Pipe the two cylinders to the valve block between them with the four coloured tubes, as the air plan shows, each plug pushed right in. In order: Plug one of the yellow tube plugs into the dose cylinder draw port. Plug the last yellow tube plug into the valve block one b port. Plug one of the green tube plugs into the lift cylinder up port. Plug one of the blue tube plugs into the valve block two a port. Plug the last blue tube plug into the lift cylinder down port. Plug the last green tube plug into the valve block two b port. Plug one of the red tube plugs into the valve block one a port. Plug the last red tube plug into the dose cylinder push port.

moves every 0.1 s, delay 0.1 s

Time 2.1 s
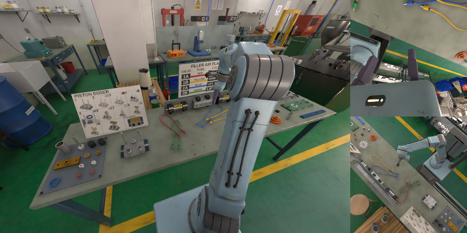C541 R562588389500600501555500584072e545528308

hold
B500500497
B500500488
B500500475
B500500462
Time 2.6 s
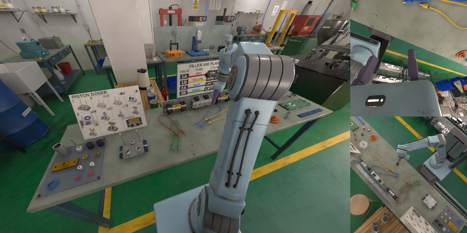C541 R562588389500600501555500584072e545528309

B500500451
B500500442
B500500435
B500500431
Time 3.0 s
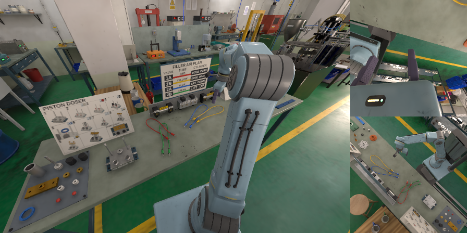C541 R562588389499600501555500584072e544528308

B500500426
B500500425
B500500424
B500500429
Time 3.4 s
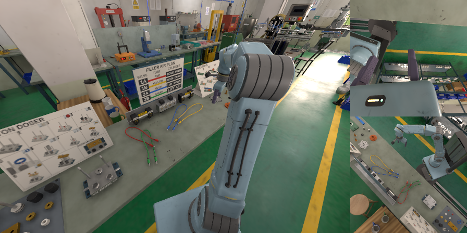C541 R562588389499600500555500584072e545528308

B500500432
B500500440
B500500448
B500500458
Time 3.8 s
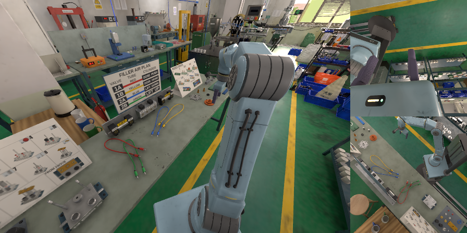C541 R562588389499600501555500584072e544528309

B500500470
B500500483
hold
hold
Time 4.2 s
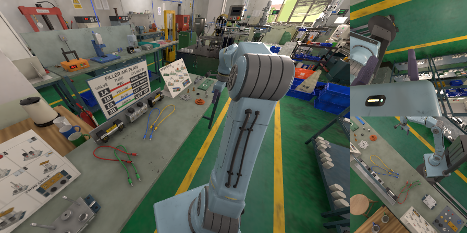C541 R562588389499600501555500584072e545528308

R492503501501496501460 B500500500
R483507502502492503460
R469513505502486505460
R456518507503479507466
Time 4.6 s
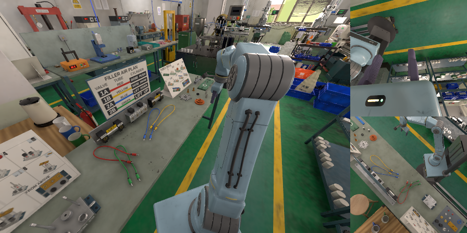C541 R557590390496600502548500588053e545528308

R447522507503475508500
R446522507502475509500
R445523508501474510500
R445524508501474510500
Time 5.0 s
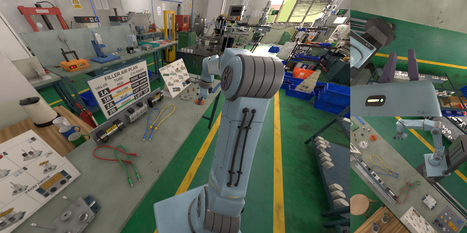C541 R534600393483598502513500599026e543529311

R445523507500474510500
R445522507499474510500e499517530
R444523507497473510500
R445523507497474509500
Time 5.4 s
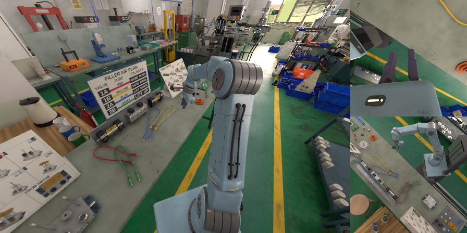C541 R509610396469595491472500596026e541535322

R446522506496475509500
R446522506495474508500
R446523507494474508500
R446523506494475507500
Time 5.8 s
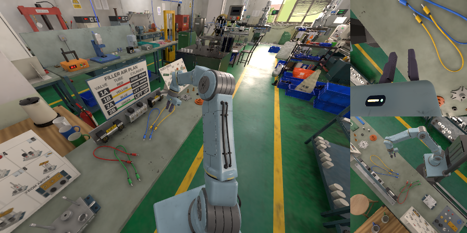C541 R486620399465589471437501578026e536548339

R449522505494476506500
R453520505494477505500
R459520505494481504500
R465521504494484503500
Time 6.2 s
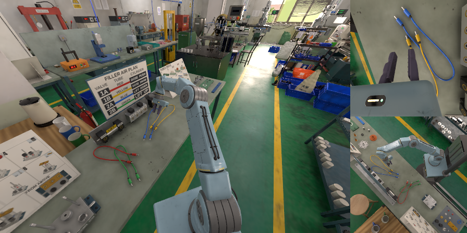C541 R464629401472582451414500550026e521569355

R473521503495486503500
R481525503497491502500
R487529502498495501500
R495524501
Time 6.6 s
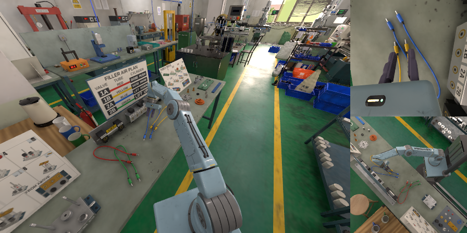C541 R453640402478578441406500535026e505591361

R498517501500499500500
R501508500
R500504500
hold
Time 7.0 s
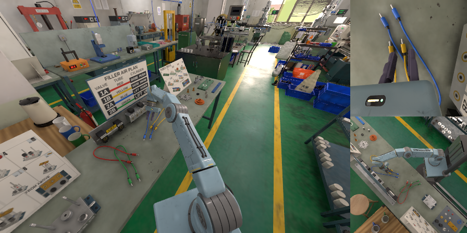C541 R452646402479578440406500533026e503597362

hold
hold
R502507493500500500493
R503515486
R503519485500501500500e517487502
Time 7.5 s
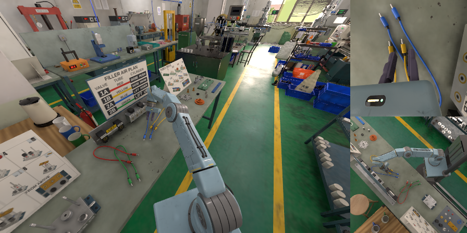C541 R453648401479578440406500533024e504595362

R501522487
R500519491
R499514494
R500511498
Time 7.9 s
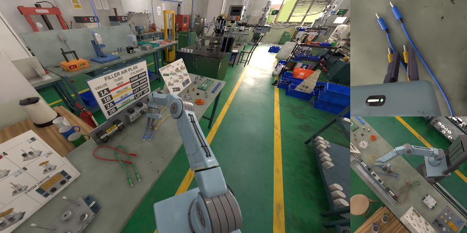C541 R453656396479577440406500534019e510591363

R501510502
R502507506
R503505508
R502502506
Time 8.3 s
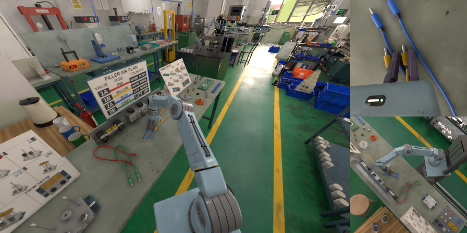C541 R453661396479578441406500534019e509594363

hold
hold
R500500500500500500481
hold
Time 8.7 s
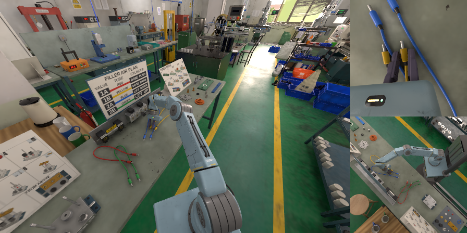C541 R454661398479578441406500534019e509596364

hold
hold
hold
hold
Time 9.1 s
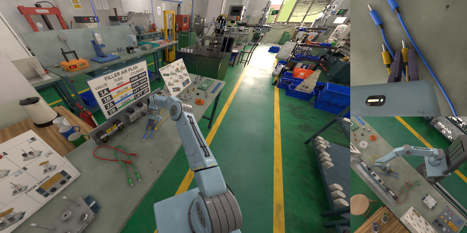C541 R454661398479578441406500534012e509596364

hold
hold
R500492500
R500481501
